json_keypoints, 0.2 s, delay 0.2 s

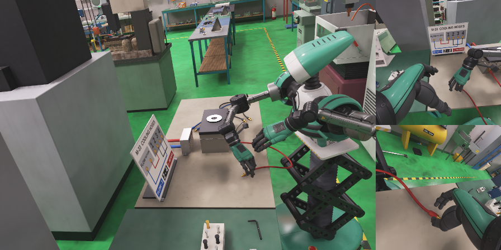R 420 100 36, -3 -2 -100, -43 90 0, 28, tips 15 25 124, 24 68 125, 6 68 125, -15 111 109, -32 99 95. L 370 250 266, -1 -51 -86, -100 4 -1, 96, tips 15 12 123, 21 -106 124, 4 -106 125, -13 -107 122, -28 -104 102. Base. Camera 733 1192 880, -5 -89 -45, -98 13 -14
{"right": {"points": [424.0, 102.1, 155.8, 430.6, 78.1, 35.9, 410.2, 121.4, 35.7], "thumb": [15.3, 25.1, 124.1], "index": [23.9, 67.9, 125.2], "middle": [6.4, 68.1, 125.1], "ring": [-15.0, 111.1, 109.4], "little": [-32.4, 99.1, 95.1]}, "left": {"points": [371.4, 311.1, 369.0, 311.7, 252.5, 265.2, 427.6, 247.9, 266.0], "thumb": [15.0, 12.0, 123.1], "index": [21.1, -105.7, 124.2], "middle": [4.0, -106.2, 125.3], "ring": [-12.5, -106.9, 121.5], "little": [-28.1, -104.4, 102.2]}, "base": [0.0, 0.0, 0.000]}

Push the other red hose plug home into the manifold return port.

{"right": {"points": [424.1, 102.5, 149.9, 430.5, 78.6, 30.1, 410.2, 121.7, 29.9], "thumb": [15.4, 25.3, 124.1], "index": [23.9, 68.0, 125.2], "middle": [6.6, 67.3, 125.1], "ring": [-15.1, 115.6, 109.4], "little": [-33.4, 104.5, 95.0]}, "base": [0.1, -0.2, 0.000]}
